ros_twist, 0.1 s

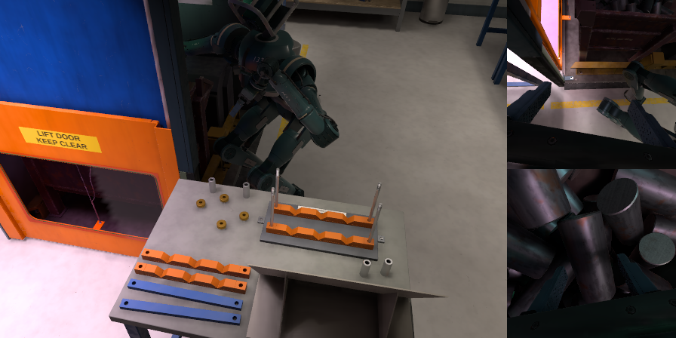R 376 -579 454, -29 -1 -96, -92 -28 29, 72. L 330 214 906, 23 -47 -85, -90 -44 0, 110. Base. Camera 1066 1243 1725, -45 -59 -67, -79 62 -1

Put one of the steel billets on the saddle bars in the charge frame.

right_twist: {linear: {x: -0.018, y: 0.002, z: -0.059}, angular: {x: 0.00, y: 0.00, z: 0.00}}
right_gripper: {position: 0.072}
left_twist: {linear: {x: 0.000, y: 0.000, z: 0.000}, angular: {x: 0.00, y: 0.00, z: 0.00}}
left_gripper: {position: 0.110}
cmd_vel: {linear: {x: 0.000, y: 0.000}, angular: {z: 0.00}}
